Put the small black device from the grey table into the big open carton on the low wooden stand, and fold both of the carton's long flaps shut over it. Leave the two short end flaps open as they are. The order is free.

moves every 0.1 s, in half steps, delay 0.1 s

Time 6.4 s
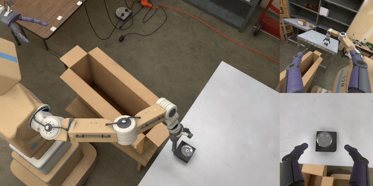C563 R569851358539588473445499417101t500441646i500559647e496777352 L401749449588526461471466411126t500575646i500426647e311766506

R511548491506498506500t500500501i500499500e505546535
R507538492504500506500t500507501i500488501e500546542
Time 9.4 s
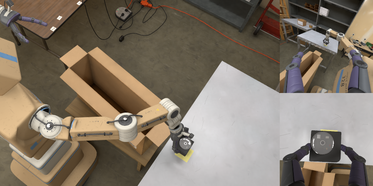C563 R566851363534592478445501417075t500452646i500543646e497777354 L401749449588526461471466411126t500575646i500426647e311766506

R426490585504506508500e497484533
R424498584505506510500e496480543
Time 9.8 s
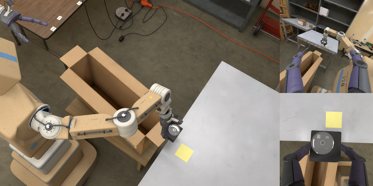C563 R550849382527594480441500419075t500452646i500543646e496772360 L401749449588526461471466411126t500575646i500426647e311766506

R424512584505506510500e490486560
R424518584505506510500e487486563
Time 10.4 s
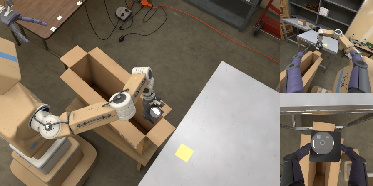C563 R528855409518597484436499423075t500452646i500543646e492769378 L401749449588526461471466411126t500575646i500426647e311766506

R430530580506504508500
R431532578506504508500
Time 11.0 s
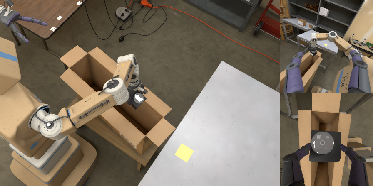C563 R509865432510599487433497426075t500452646i500543646e485776394 L401749449588526461471466411126t500575646i500426647e311766506

R463516540503502503500
R478506522
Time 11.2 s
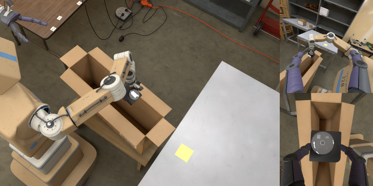C563 R502869440507599489432497427075t500452646i500543646e481779401 L400749449588526461471466411126t500575646i500426647e311766506

R489500507502500501500
hold
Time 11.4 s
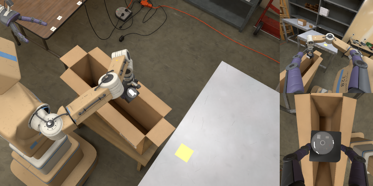C563 R500870442507599489431497427075t500452646i500543646e480780402 L400749449588526461471466411126t500575646i500426647e311766506

hold
hold
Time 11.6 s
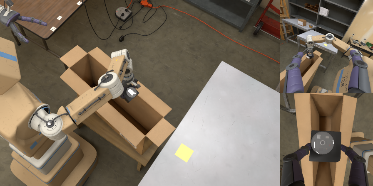C563 R500870442507599489432497427075t500452646i500543646e480780402 L400749449588526461471466411126t500575646i500426647e311766506

hold
hold
R501498496
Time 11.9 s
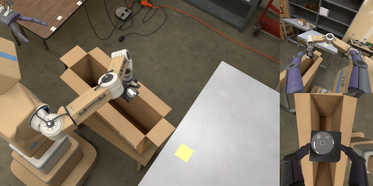C563 R500870442507599489432497427075t500452646i500543646e480780402 L400749449588526461471466411126t500575646i500426647e311766506

R502498494
hold
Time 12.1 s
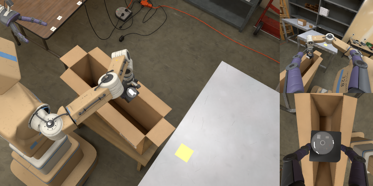C563 R501870442507599489432497427075t500452646i500543646e480780402 L400749449588526461471466411126t500575646i500426647e311766506

hold
hold
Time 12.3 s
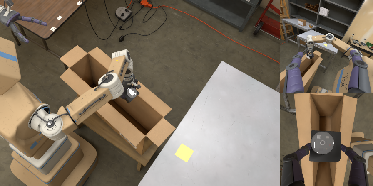C563 R501870442507599489432497427075t500452646i500543646e480780402 L400749449588526461471466411126t500575646i500426647e311766506

hold
R497502497 L497502497
R497508497e496514505 L499510497e499516502
R499516497e496524505 L499518497e500524500
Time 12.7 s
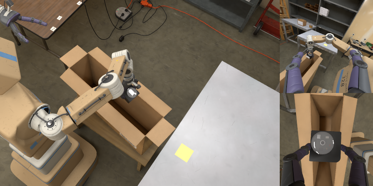C563 R501870442507599489432497427075t500452646i500543646e480780402 L400750449588526461471466411126t500575646i500426647e311766506

R499522497e498532506 L499524497e502530501
R497528497e498538506 L497528497e501536503
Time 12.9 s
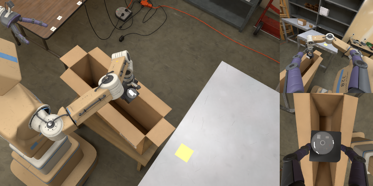C563 R501872442507599490432497427075t500452646i500543646e480782402 L401752449588526461471466411126t500575646i500426647e311768506

R497534497e499544504 L497536497e501542503
R498542495e499550504 L498542499e501548503
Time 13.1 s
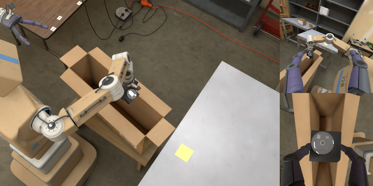C563 R501877442507599489432497427075t500452646i500543646e481788402 L400756449588526461471466411126t500575646i500426647e311774506

R499548497e498554506 L498548499e501552504
R499550497e497554508 L499550497e501554504
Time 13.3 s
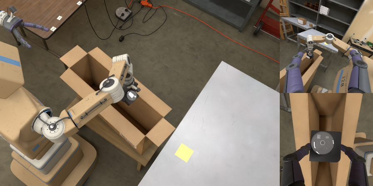C563 R501880442507599489432497427075t500452646i500543646e481791402 L400760449588526461471466411126t500575646i500426647e311776506

R497550497e498554506 L499552497e501554504
R497540497e499548504 L499542497e501548503
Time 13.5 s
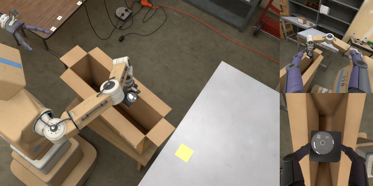C563 R501888442507599489432497427075t500452646i500543646e481799402 L401767449588526461471466411126t500575646i500426647e311784507

R499538497e501548504 L497540497e503546503
R497538497e498548506 L497540497e504546501
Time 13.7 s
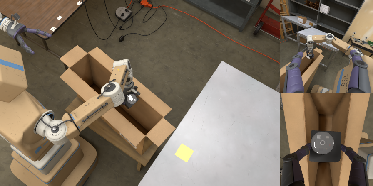C563 R501891442507599489432497427075t500452646i500543646e481801402 L401770450588526461471466411126t500575646i500426647e311786507

R497536497e498544506 L499538497e503544503
R497534497e498540506 L499536497e501540503
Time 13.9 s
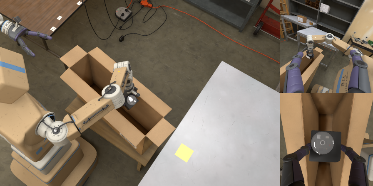C563 R501896442507599489432497427075t500452646i500543646e482806401 L400775450588526461471466411126t500575646i500426647e311791507

R497530497e498538506 L499532497e501538503
R497530497e498536506 L498530499e502538501
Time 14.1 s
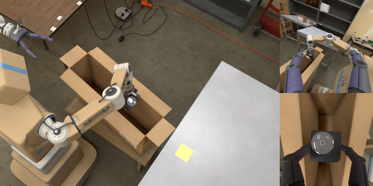C563 R501901442507599489432497427075t500452646i500543646e482812401 L401780450588526461471466411126t500575646i500426647e311796508

R499534497e500542506 L499534497e503542503
R499538497e500544506 L499538497e503544503
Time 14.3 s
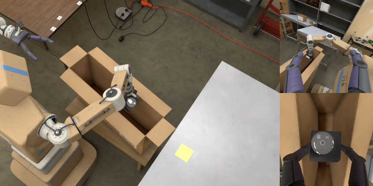C563 R501903442507599489432497427075t500452646i500543646e482813401 L401782450588526461471466411126t500575646i500426647e311798508

R499538497e501544504 L499538497e503544503
R499536497e501544504 L497538497e503544503
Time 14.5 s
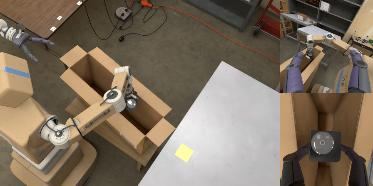C563 R501909442507599489432497427075t500452646i500543646e483820401 L401788450588526461471466411126t500575646i500426647e312804508

R497536497e501544504 L497538497e503544503
R497534497e501542504 L499534497e503540503
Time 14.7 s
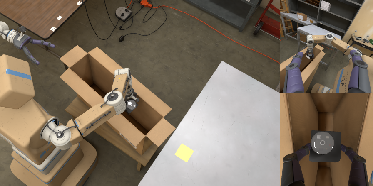C563 R501912442507599489431497427075t500452646i500543646e484822401 L401791450588526461471466411126t500575646i500426647e312806508

R497536497e500542506 L498536499e501542504
R499530497e500538506 L498532499e503538503
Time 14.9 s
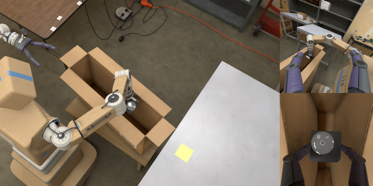C563 R501917442507599490432497427075t500452646i500543646e484829401 L401796450588526461471466411126t500575646i500426647e312812509

R499528497e500534506 L498530499e502536501
R499530497e502540505 L499532497e503538503
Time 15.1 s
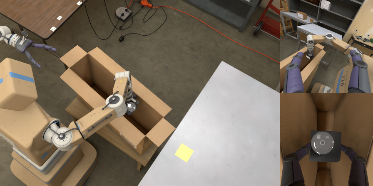C563 R501920442507599489432497427075t500452646i500543646e484830401 L401799450588526461471466411126t500575646i500426647e312814509

R497532497e502540505 L499532497e503540503
R497538497499500502500e502546505 L499540497e505544504
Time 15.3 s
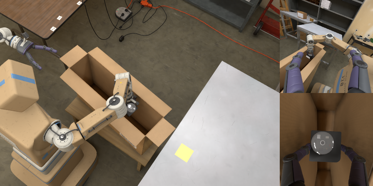C563 R501924442507599489432497427075t500452646i500543646e485836401 L401803450588526461471466411126t500575646i500426647e312819509

R499542497e502548505 L499544497e504548506
R499546497e502554505 L498548499e504552506
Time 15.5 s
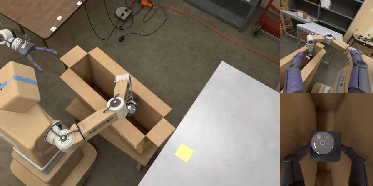C563 R501928441506599489432496427075t500452646i500543646e486841401 L401808450588526461471466411126t500575646i500426647e313824510

R498538499e503546503 L497538497e504544506
R496538499e505546504 L497538497e504544506
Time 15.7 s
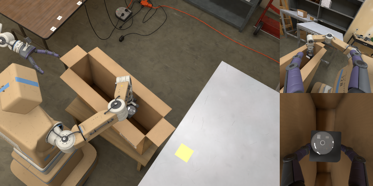C563 R501933441506599489432496427075t500452646i500543646e487846401 L401813450588526461471466411126t500575646i500426647e313828510

R497540497e505548504 L499542497e506548506
R499544497e505550504 L498544499e506550506
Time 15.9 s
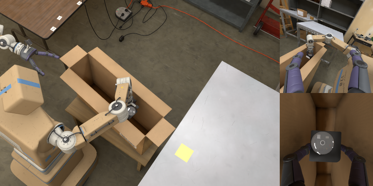C563 R501936442506599489432496427075t500452646i500543646e487848401 L401816450588526461471466411126t500575646i500426647e313830510

R499540497e505548504 L499540497e504546506
R499538497e506548502 L499540497e504544506
